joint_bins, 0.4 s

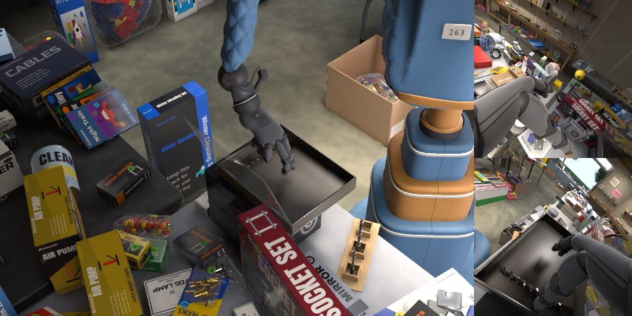R joints -37 131 -30 102 -133 -35 -142, 359 -490 247, 0 -1 -100, 70 72 -1, 96, tips 17 -12 122, 29 105 124, 6 105 124, -13 40 66. L joints 53 13 -12 98 55 -87 62, 581 79 521, -6 -86 -50, -99 -2 16, 96, tips 17 13 122, 29 -106 124, 6 -107 125, -18 -107 121. Torso joints 466. Camera 1415 -426 1311, -70 -10 -71, -8 100 -6

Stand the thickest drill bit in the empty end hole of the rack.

124 122 132 126 129 129 126 255 128 128 128 128 128 128 128 128 128 128 128 128 128 128 128 128 128 128 128 255 128 128 128 128 128 128 128 128 128 128 128 128 128
